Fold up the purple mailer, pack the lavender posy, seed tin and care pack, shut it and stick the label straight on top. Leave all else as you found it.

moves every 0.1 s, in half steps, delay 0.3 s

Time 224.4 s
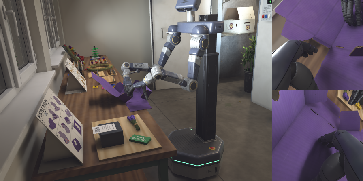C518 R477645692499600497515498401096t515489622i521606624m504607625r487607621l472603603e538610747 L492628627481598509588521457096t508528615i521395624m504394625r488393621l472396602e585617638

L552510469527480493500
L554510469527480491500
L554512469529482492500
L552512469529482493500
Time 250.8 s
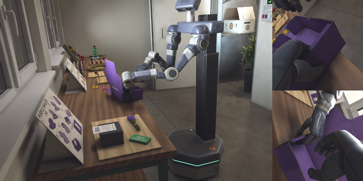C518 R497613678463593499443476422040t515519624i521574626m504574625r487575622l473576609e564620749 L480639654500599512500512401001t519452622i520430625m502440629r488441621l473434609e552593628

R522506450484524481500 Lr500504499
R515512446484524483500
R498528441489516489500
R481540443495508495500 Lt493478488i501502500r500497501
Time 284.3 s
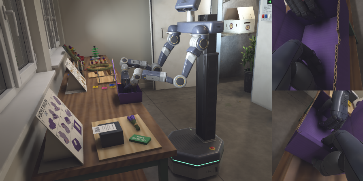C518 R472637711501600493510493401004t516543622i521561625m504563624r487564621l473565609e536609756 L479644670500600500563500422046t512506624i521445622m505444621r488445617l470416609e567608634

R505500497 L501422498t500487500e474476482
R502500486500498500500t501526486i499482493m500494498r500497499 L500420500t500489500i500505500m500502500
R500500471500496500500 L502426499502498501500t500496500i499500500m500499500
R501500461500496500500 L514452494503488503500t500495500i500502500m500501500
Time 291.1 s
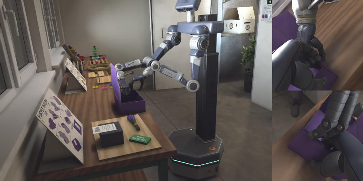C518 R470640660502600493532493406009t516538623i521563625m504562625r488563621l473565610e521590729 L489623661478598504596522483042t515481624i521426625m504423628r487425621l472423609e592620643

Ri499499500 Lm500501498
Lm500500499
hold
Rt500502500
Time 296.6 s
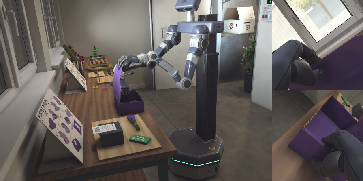C518 R470640660502600493532492406004t516541622i522560624m504559624r487558621l472559609e521590729 L467575623426567488566575509000t517460623i522447624m505448624r487448622l473444610e579614634

L422548476502500509500
L422552474502498507500t503469484i498516493l501500500
L434562475500498508500i498515493l499499501
L444568476499498510500
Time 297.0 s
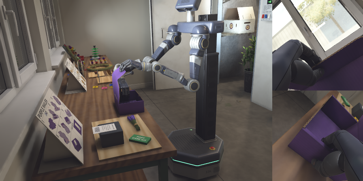C518 R471640660502600492532492406003t516541622i522560624m504559624r487558621l472559609e521589729 L466581623414550486549587507000t516460623i522448624m503448624r487449622l474448608e589618639

L476550483t503468483i501513494
Rt502527486i498483493m501490496r501495498 L518508495505498491500
L551480504507498481500
L562470507508500479500i501514494l500501499
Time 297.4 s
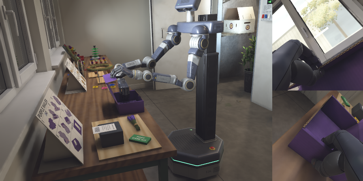C518 R471640660502600492532492406003t516541622i522560624m504559624r487558621l472559609e521590729 L450590620410540485540591505000t516461623i520448624m503447624r487449621l473448609e581615636

L564472509508500479500
L567476512505498481500
L555482511504498487500e522506504
L528492504e509502496
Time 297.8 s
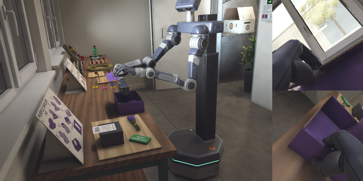C518 R471640660502600492533492406003t516541622i519560624m504559625r488558621l472559609e521590729 L460584622414549486549587507000t516460623i520448624m503448624r487449621l473448609e587618639

hold
hold
Rt501520491i501487496m500493497r500496499 L501502498502500499500t501475488i499510495m502506497r501505497
Rt500507497i500496499m500497499r500499500 Lt500491497i500504499m501502499r500502499
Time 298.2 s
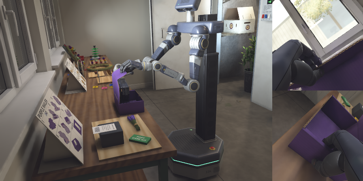C518 R471640660502600493533492406003t516541622i519560624m504559625r488558621l472559609e521590729 L469581624418555486555583509000t516461623i521448624m503448624r487449621l473449608e590619639

Rt500499500i500501500m500501500r500501500l500501500 Lt500501500i500499500m500499500r500499500l500499500
Rt500498500i499502500m500502500r500502500l500503500 Lt500502500i500498500m499498500r500498500l500498500
Rt500497500i499503500m500503500r500504500l500504500 Lt500503500i500496500m499497500r500497500l500496500
Rt500496500i499504500m500504500r500504500l500505500 L502500501t500503500i500496500m499496500r500496500l500495500
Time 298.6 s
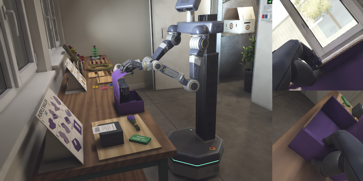C518 R471640660502600493533492406004t516541622i520560624m504559625r487558621l472559609e521590729 L469581624418556486555583509000t516461624i521448624m504448624r487449621l473449608e589619639

Rt500489501i501508500m500507500r500508500l500508500 Lt499511500i500486501m500490500r500487500l499485501
Rt500489501r500507500l500508500 Lt499519500i500479500m500478500r501477500l498481502
Ri502504501 Lt499521501i500478501m501478501r501475500l499478501
Rt500496501i501499501 Lt500515500i500485500m501483500l501486500
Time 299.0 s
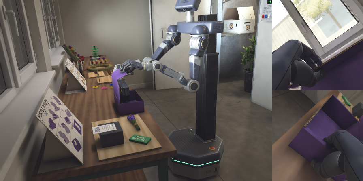C518 R471641660502600493532493406011t515537622i519564624m504563625r487562621l473563610e521590729 L469582623418556486555583510005t516465624i521444624m503444624r487446621l473445608e589619639

Rt500498501 Lm501492500l501490499
Lt500503500m501497500l500494499
hold
hold
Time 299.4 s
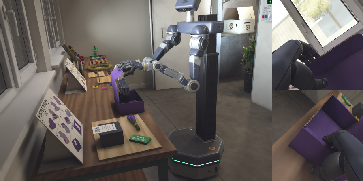C518 R471641660502600493532493406028t515527624i520570625m504568625r487568622l473571610e521590729 L469582623418556486555583510050t515485625i521421625m503421625r488420621l472421610e590619639

hold
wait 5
R501492502 L506496502
R501456502 L531478507
R503416503 L559464512
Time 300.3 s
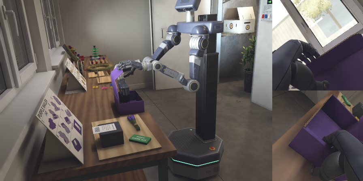C518 R471641660502600493532493406028t515526624i521568625m504568625r487568622l473571610e521590729 L469582623418556486555583510055t515489625i521418625m504418625r488418621l472415609e590619639

R504402514500502500500 L577478513500502492500
R504412530498508499500 L582504510500504484500
R506446560494518500500 L576536509503504476500
R509478588491524502500 L571560507504506470500
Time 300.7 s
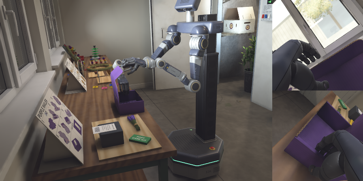C518 R471626661502600493532493406028t515526624i521568625m504568625r487568622l473571610e520590731 L480577625420558487557581510055t515489625i521418625m504418625r488418621l472415609e595620642

R511492603489528501500 L569570507505506468500
R512494605489530501500 L567572504503506468500
R511496603491530502500 L568572502503506468500
R511494601491530502500 L567570504505506468500
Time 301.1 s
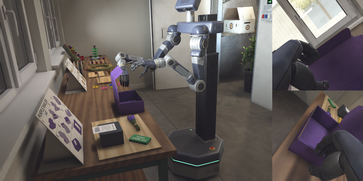C518 R472618675499599488518488402028t515526624i521568625m504568625r487568622l473571610e524597739 L495587626431571491571570509055t515489625i521418625m504418625r488418621l472415609e602621647

R511494601491528502500 L567570504505506468500
R511494601492528500500 L563566503504506470500
R511494601490530499500 L539540503501504482500
R509496600489530501500 L515512500500500494500
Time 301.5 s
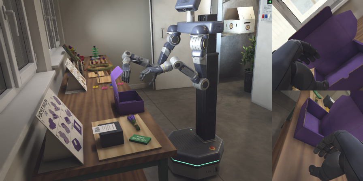C518 R474617697494598481495480402028t515526624i521568625m504568625r487568622l473571610e536609750 L510604627449586496586551507055t515489625i521418625m504418625r488418621l472415609e611621656

R509496600491528502500
R511494601491528502500 L500500500
R512494599491530502500
R512494599491530502500
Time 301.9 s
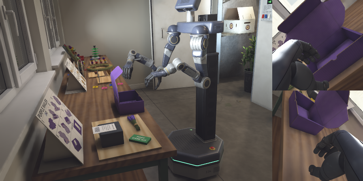C518 R476616720488596475474472408028t515526624i521568625m504568625r487568622l473571610e548615756 L518611628459591497591541506055t515489625i521418625m504418625r488418621l472415609e615620661

R511494601491528502500
R511494601491528502500
R512494599491530502500
R512494591491528502500
